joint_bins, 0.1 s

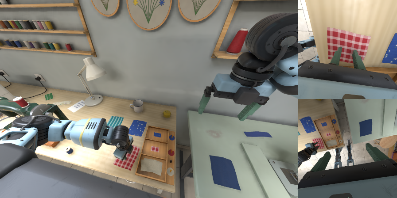R joints 108 35 -64 111 -78 115 -101, 402 -158 412, 0 0 -100, 0 -100 0, 110. L joints 74 47 -96 117 -124 76 -23, 342 197 27, 1 1 -100, 99 -16 1, 34. Torso joints 481. Base. Camera 143 19 652, 74 17 -65, 22 -97 0

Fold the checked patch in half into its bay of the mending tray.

128 128 128 128 128 128 128 255 127 127 128 127 128 127 128 79 128 128 128 128
